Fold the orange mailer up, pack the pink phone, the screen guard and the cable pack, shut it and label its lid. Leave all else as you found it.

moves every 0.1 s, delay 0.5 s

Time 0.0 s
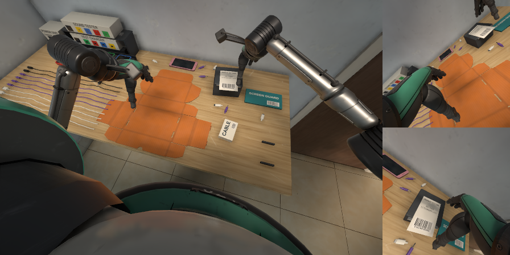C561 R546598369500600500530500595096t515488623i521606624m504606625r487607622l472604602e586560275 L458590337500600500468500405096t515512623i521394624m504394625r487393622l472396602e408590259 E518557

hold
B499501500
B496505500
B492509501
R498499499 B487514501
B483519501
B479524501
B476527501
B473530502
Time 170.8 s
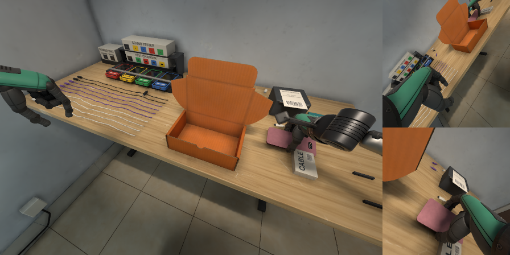C545 R581592333506599515537484591065t515505624i524585625m506585625r490542557l478541552e625547237 L418558320500600500425500433018t515476624i515429626m506457574r490459566l478461560e382563244 E500531

R499502498495500502500
R499503498495500502500
R500502500495500502500
R501502500496500501500
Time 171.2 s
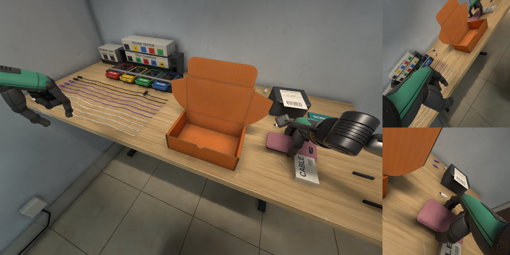C545 R579592329504599511537488592065t515505624i524585625m506585625r490542556l478541552e626545236 L418558320500600500425500433018t515476624i515429626m506457574r490459566l478461560e382563244 E500531

R500502500498500501500
R500501500
hold
hold
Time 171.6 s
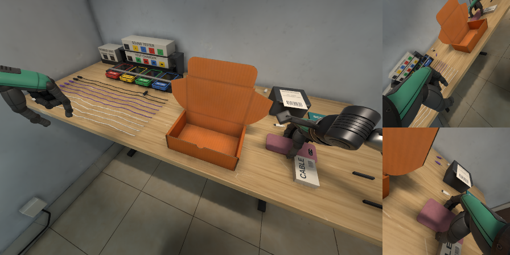C545 R579593328501600504537496593066t515505624i524585626m506585625r490542556l478541552e625546237 L418558320500600500425500433018t515476624i515429626m506457574r490459566l478461560e382563244 E500531

R500503500t500514500i499491500m500492499r499501499l500501499
R500504499501500499500t500515500
R500505499
R500506499
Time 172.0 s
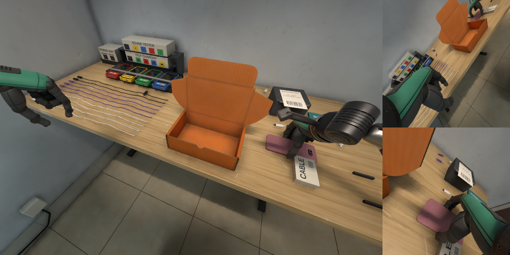C545 R579593328500600500537500593066t515505624i524585626m506585625r490542556l478541552e625547238 L418558320500600500425500433018t515476624i515429626m506457574r490459566l478461560e382563244 E500531

hold
hold
R501504500
R501502500
R501499500
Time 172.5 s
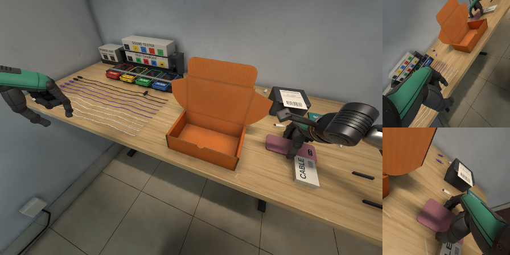C545 R579593328500600501537499593065t515504624i524585626m506585625r489543555l478542551e625547238 L418558320500600500425500433018t515476624i515429626m506457574r490459566l478461560e382563244 E500531

R501497500500500500500
R501492501
R501487501500500500500
R500485500t501516499m500493499
R500486501500500500500t501515499i500492499m500493499
R500490500
hold
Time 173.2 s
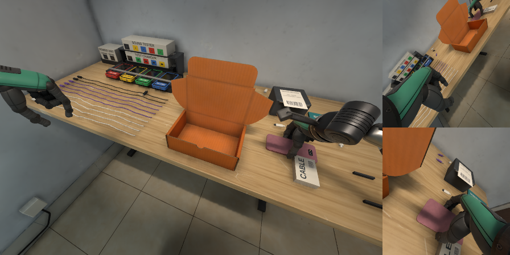C545 R579593328500600501537499593065t515504624i524584626m506585625r489543555l478542551e625547238 L418558320500600500425500433018t515476624i515429626m506457574r490459566l478461560e382563244 E500531

hold
hold
R496496497
R491493492
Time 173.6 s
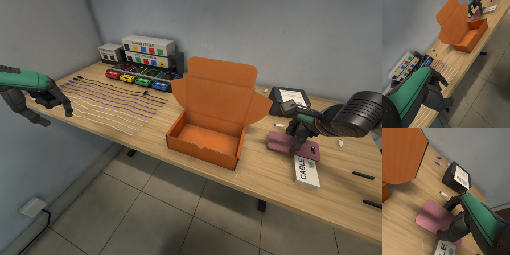C545 R579588328500600500537500593057t515510625i524581626m506581625r489543555l478542551e625547239 L418558320500600500425500433018t515476624i515429626m506457574r490459566l478461560e381563244 E500531

R483494485499500499500
R477499481498500498500
R478505484495500497500e493514514
R484507490493500495500
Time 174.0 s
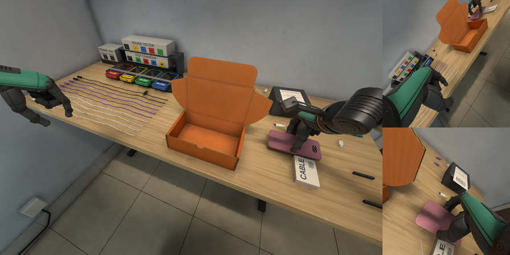C545 R579587328500600500537500593057t514509625i524580626m507581625r489543555l478542551e625546239 L418558320500600500425500433018t515476624i515429626m506457574r490459566l478461560e381563244 E500531

R492506496492500494500t502516498i499493499
R497506499493500494500
hold
R500500500498500499500
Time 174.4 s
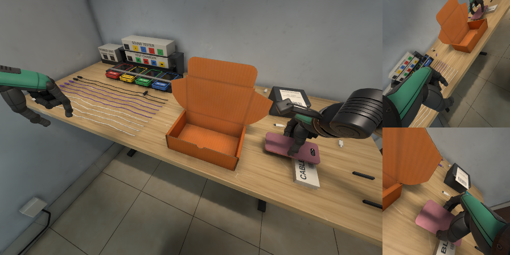C545 R573585323501600499537500593057t514509625i524580626m507581625r489543555l478542551e624548240 L418558320500600500425500433018t515476624i515429626m506457574r490459566l478461560e381563244 E500531

hold
R500499500
R500500500500500499500
R500501500498499497500
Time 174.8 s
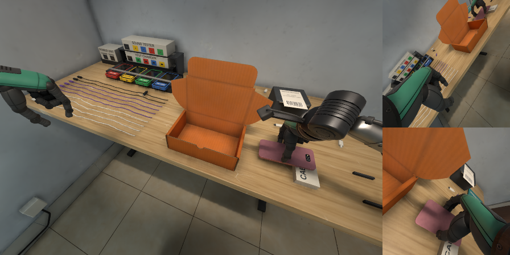C545 R569588320509599489538507592057t515509625i524581625m507581625r489543555l478542551e620554248 L418558320500600500425500433018t515476624i515429626m506457574r490459566l478461560e381563244 E500531

R499502501496499496500
R498503501496499495500
R499502501497500496500
hold
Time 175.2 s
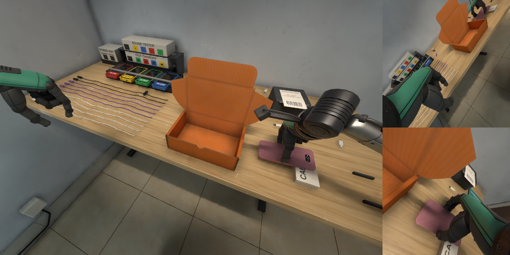C545 R569588320510599487538508592057t515509624i524581625m507581625r489543555l478542551e620555249 L418558320500600500425500433018t515476624i515429626m506457574r490459566l478461560e381563244 E500531

R500499499
hold
hold
R500500500t501512499i499494499m500495499
